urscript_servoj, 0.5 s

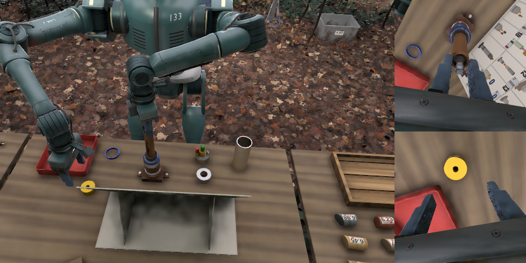R joints 101 36 -118 82 -78 69 -43, 532 -218 874, 0 1 -100, 100 -8 0, 76. L joints 113 12 -108 88 -66 79 5, 451 5 999, -1 0 -100, 90 43 0, 23. Torso joints 368. Base. Camera 1048 154 1633, -69 0 -73, -4 100 4
servoj([1.7552, 0.6225, -2.0638, 1.4371, -1.3553, 1.2078, -0.7484]) # right
rq_move(78) # right
servoj([1.9764, 0.2119, -1.8894, 1.5409, -1.1552, 1.3776, 0.0922]) # left
rq_move(201) # left
set_torso([0.368])
set_base([0.000, 0.000, 0.0000])

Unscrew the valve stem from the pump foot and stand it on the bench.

servoj([1.7570, 0.6228, -2.0633, 1.4380, -1.3547, 1.2092, -0.7482]) # right
servoj([1.8898, 0.2351, -1.7749, 1.5402, -1.2512, 1.4648, -0.9819]) # left
set_base([0.000, 0.000, 0.0001])
